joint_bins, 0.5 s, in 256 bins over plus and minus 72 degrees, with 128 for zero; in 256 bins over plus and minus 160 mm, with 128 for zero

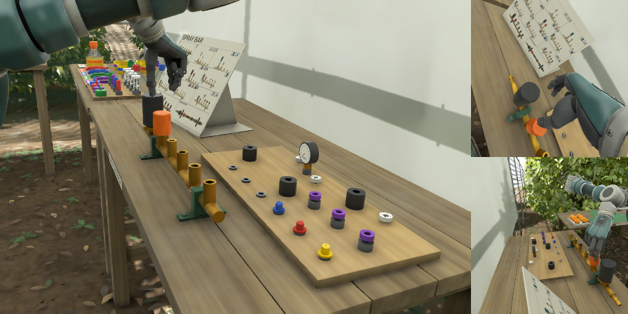R joints 109 17 -97 115 -110 68 -108, 445 136 175, 0 -1 -100, 84 54 -1, 63, tips 14 5 125, 22 90 126, 5 76 122, -10 40 66, -22 39 60. Torso joints 660. Base. Camera 94 -815 369, 48 81 -34, 87 -49 4

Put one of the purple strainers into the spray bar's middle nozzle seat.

128 128 128 128 128 128 128 189 129 118 127 124 136 126 130 111 97 128 128 128 128 128 128 128 128 128 128
